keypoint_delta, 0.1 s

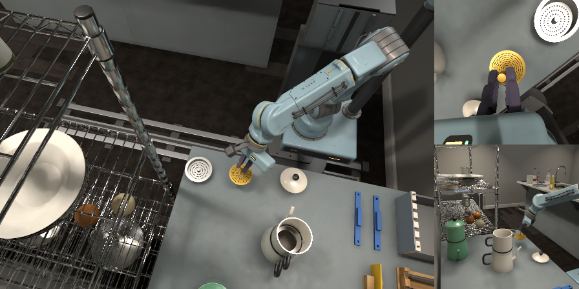R 79 803 335, -36 87 -35, -69 1 73, 12. Camera 918, 0 89 45, 100 0 0

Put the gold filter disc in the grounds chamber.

R510467480497499504513499486
